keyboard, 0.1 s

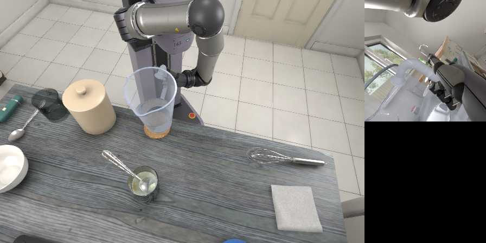R -52 505 449, -37 -35 -86, -92 2 39, 0, tips 46 84 66, 19 35 50, 5 37 44, -10 35 41. Camera 684, 3 85 52, 100 -4 0

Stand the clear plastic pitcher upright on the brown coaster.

-
